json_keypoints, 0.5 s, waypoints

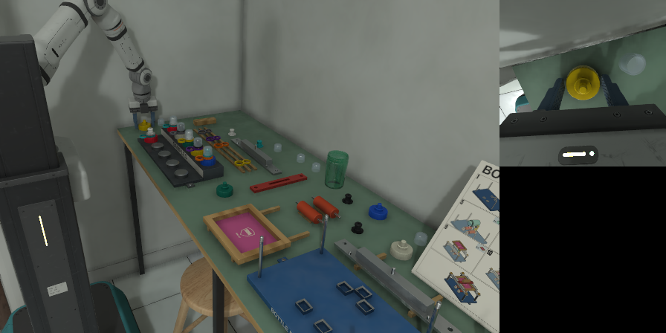R 448 -449 20, 17 -3 -99, -16 -99 1, 58. Base. Camera -1136 -23 631, 76 -46 -45, -50 -86 3
{"arm": {"points": [427.9, -444.7, 138.0, 454.1, -410.1, 19.4, 441.4, -487.6, 20.0]}, "base": [0.0, 0.0, 0.000]}

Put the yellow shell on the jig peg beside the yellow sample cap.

{"arm": {"points": [425.5, -444.1, 147.0, 451.1, -415.4, 28.5, 439.7, -481.3, 28.9]}, "base": [-0.2, 0.0, 0.000]}
